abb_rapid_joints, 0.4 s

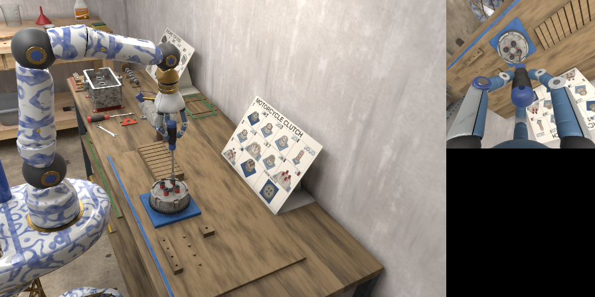R joints -3 1 -10 105 1 72 -25, 432 -44 309, 5 1 -100, 95 30 5, 28, tips 0 -21 148, 20 11 150, -19 11 150. Torso joints 535. Base. Camera -36 -923 919, 51 66 -56, 82 -57 7
MoveAbsJ [-2.5,0.7,-10.0,104.7,1.0,71.6,-25.2], vmax, fine, tool0;
g_MoveTo 28.1;
Set_thumb [0.0,-21.1,148.4];
Set_index [20.3,11.2,149.9];
Set_middle [-18.7,11.5,149.8];
Set_torso [534.6];
Set_base [0.0,0.0,0.0];

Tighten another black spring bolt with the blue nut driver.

MoveAbsJ [-3.7,2.9,-10.1,102.5,-0.3,74.1,5.1], vmax, fine, tool0;
g_MoveTo 13.1;
Set_thumb [0.0,-19.3,148.3];
Set_index [14.4,9.3,148.3];
Set_middle [-12.8,8.8,148.0];
Set_base [-0.1,0.0,0.0];
